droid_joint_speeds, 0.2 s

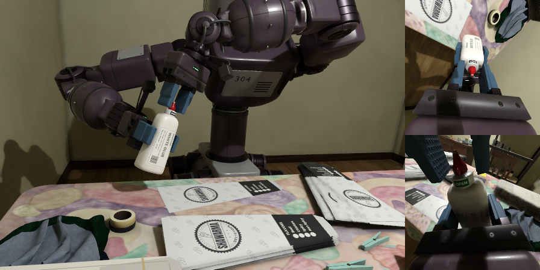R joints 9 76 15 126 125 4 99, 663 -354 123, 86 50 -7, 48 -77 42, 58. L joints 151 13 -93 75 97 -56 127, 642 -328 196, 22 -38 -90, 46 -77 44, 32. Torso joints 61. Camera 1293 -405 313, -94 21 -27, 21 98 5

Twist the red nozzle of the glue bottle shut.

[0.00, 0.00, 0.00, 0.00, 0.00, 0.00, 0.00, 0.41, 0.00, 0.00, 0.00, 0.01, 0.00, 0.00, 0.00, 0.91, 0.000]
